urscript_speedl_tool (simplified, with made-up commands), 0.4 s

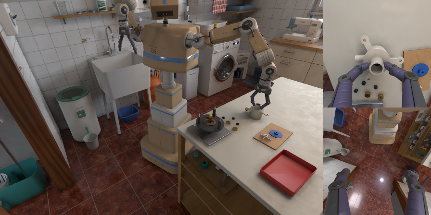R -240 317 1193, 0 100 0, 80 0 -60, 126, tips 0 -74 146, 0 74 147. L 565 617 923, 0 100 0, 55 0 -84, 32, tips 0 24 146, 0 -25 146. Base. Camera 702, -3 55 84, 100 5 0

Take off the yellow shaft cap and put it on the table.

right: speedl(in_tool([0.000, 0.000, 0.000, 0.00, 0.00, 0.00]), a=5)
right: rq_move(0)
right: set_thumb([0.000, 0.000, 0.000])
right: set_index([0.000, 0.000, 0.000])
left: speedl(in_tool([-0.024, -0.005, -0.125, 0.00, 0.00, 0.16]), a=5)
left: rq_move(156)
left: set_thumb([0.000, 0.020, 0.000])
left: set_index([0.000, -0.015, 0.000])
set_base([0.000, 0.000, 0.000])
